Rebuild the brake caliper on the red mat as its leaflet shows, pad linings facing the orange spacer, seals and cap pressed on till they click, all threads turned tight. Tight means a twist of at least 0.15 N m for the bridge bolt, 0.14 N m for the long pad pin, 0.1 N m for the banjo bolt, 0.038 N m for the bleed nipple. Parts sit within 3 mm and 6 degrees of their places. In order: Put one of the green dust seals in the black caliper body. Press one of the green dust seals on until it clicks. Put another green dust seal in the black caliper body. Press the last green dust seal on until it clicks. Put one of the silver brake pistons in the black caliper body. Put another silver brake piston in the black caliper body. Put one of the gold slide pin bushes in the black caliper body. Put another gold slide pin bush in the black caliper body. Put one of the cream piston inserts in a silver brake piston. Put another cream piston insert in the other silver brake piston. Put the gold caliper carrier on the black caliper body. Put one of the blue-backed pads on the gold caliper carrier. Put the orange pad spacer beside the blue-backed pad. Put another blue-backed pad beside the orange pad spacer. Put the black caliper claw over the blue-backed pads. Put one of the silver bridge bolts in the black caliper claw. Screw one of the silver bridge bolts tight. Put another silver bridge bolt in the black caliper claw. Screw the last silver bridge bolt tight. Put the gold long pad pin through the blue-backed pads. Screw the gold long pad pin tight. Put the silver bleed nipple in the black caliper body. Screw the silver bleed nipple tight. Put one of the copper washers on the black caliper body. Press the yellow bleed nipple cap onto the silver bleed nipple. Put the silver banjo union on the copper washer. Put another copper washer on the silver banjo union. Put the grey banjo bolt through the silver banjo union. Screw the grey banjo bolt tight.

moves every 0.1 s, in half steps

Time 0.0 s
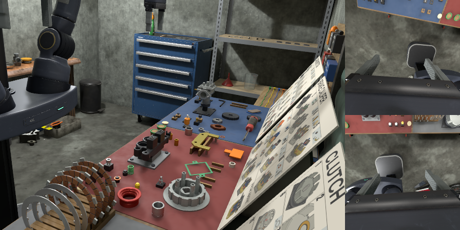C520 R422517423500600500467500405110e344465433 L483525567500600500468500405110e406466580

R497498500 L498498501
B504500499
B513499498
B525498495
B538497493
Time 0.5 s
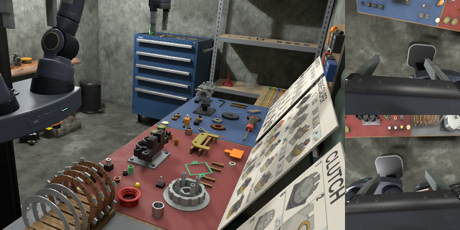C520 R427516419500600500466500406110e349465431 L490525563500600500467500406110e411466578

B548496491
R504502499 B555496489
B560496488
B563495488
B563495488
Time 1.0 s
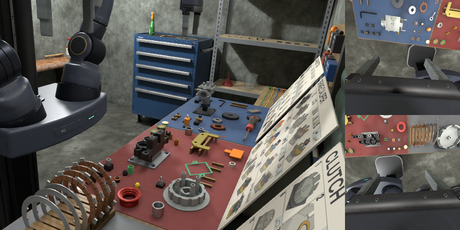C520 R453517404500600500463500407110e373465420 L521525544500600500463500407110e442466563

B561495488
B554496490
L494498502 B545496492
B533498493
B522499495
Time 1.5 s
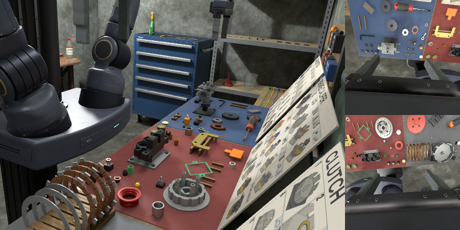C520 R471517391500600500460500408110e394465409 L543525529499600500460500408110e467466550

hold
hold
hold
hold
hold
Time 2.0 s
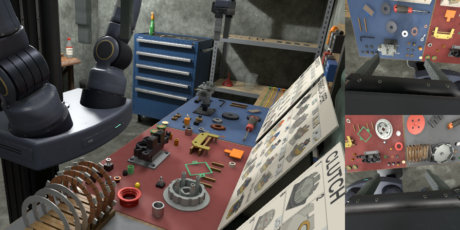C520 R472517390500600500459500409110e396465407 L545525528500600500460500408110e470466548

hold
hold
hold
R492516481 L484516487500506500460
R485536457 L467534474500514500460
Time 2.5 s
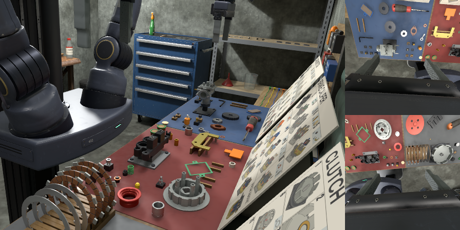C520 R471519387500600500459500409110e396465407 L544528526499600500457500410110e469466548

R477554436 L450552459500520500460
R470568421 L436566450500524500500
R467574411 L431574443500528500460
R468574412 L431572443499528498460
R469572414 L432572445499528498461
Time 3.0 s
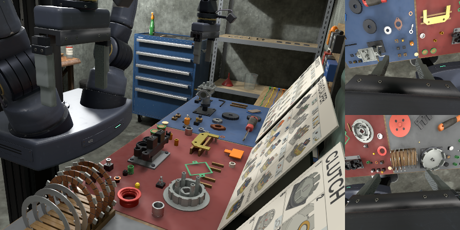C520 R464538365500600501459501409110e398465406 L527546512500600501436501423057e463465551

R469570417 L430574444498530501500
R476556434 L430574444498528501500
R482540454 L430576444500528500500
R490520475 L430576444500530500500
L430574444498528501500
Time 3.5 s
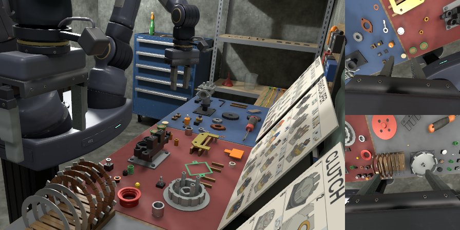C520 R459550352500600501459500409110e403467400 L510565498500600501419501441040e467465548

L430574444497528500500
L433574446497528500500
R498498504500498500500 L440578452498524501500
L448584461498520501500
R498498501 L468572476500512500500
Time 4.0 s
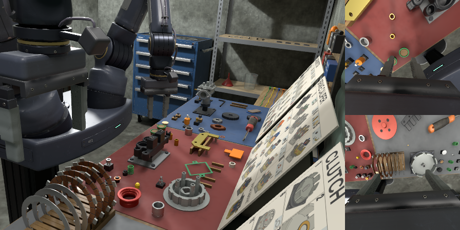C520 R459550352500600500460500408110e403467400 L494587484500600500408500462040e483467532

L487552492500506500500
L494528499
hold
L500500503
hold
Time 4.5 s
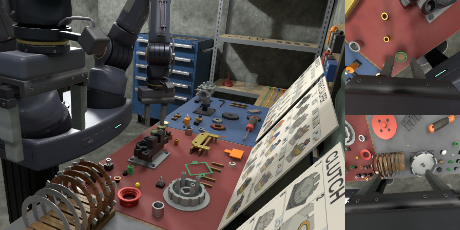C520 R459550352500600500460500408110e403467400 L492594483500600500407500464040e488469524

hold
hold
R500498503
R498496504 L501498502
hold
R500498503
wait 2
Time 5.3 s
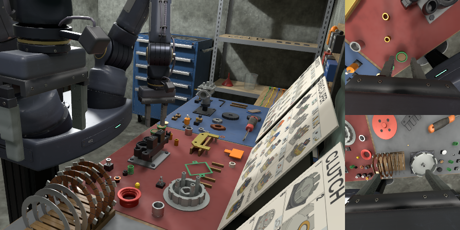C520 R459549352500600500460500408110e403467401 L492594483500600500407500464040e488469524

L499510506
L500522507
L499526506
L500522503
L498512501
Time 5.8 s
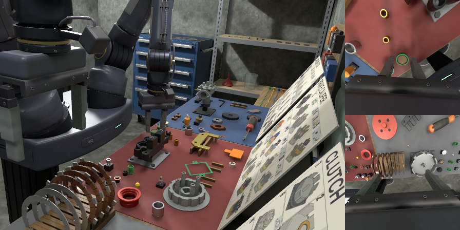C520 R459549352500600500460500408110e403467401 L492599484500600501407500464040e491471520

L498504501
hold
L500500503499500498482
hold
hold
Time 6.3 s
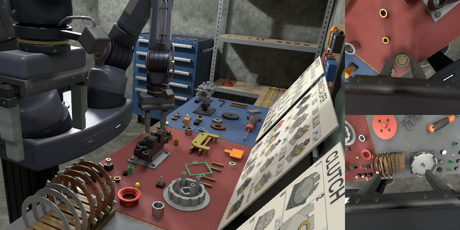C520 R459549352500600500460500408110e403467401 L492600484501600500407501464040e491471519

hold
hold
hold
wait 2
L498474501
L499446498500498500500
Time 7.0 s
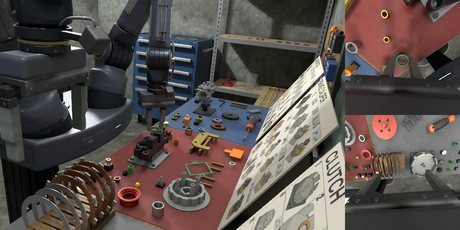C520 R459550352500600500460500408110e403467401 L492596483501600500407501464031e489470521

L498422487500490500500
L497410468500478500500
L493428434500458503500
L491454404500440503500
L490474388501430502500
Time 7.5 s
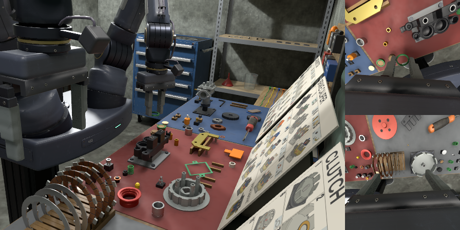C520 R459549352500600500460500408110e403467400 L491579467500600500426500433031e482466525

L490484388500430500500
L491508404497440500500
L494534431497456500500
L496548463497474500500
L498546487
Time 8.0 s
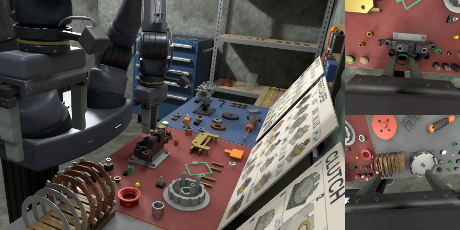C520 R459550352500600500460500408110e403467401 L490585447500600500460500408031e484470504

L500528500
L500510503500500500500
hold
hold
L500506503
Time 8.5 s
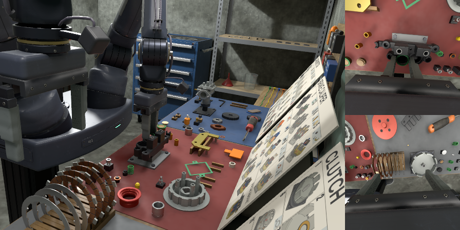C520 R459549352500600500460500408110e403467401 L490588447500600500460500408031e484472501

L500512503
L500510503
hold
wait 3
L500500503500500500510
L500500503500500500507
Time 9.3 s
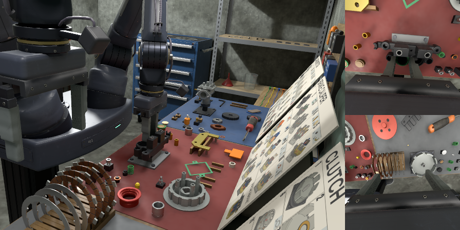C520 R459549352500600500460500408110e403467401 L490590447500600500460500408031e485472499

hold
hold
hold
hold
L498498501
L500494503
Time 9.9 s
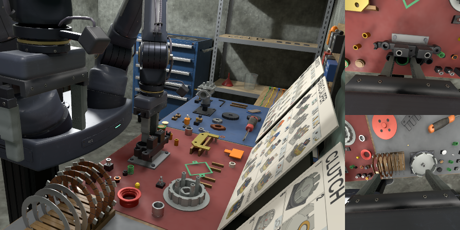C520 R459549352500600500460500408110e403467401 L490590447500600500460500408038e485473499

L501490502
L501492502
hold
L498498501
L498498501500500500481
hold
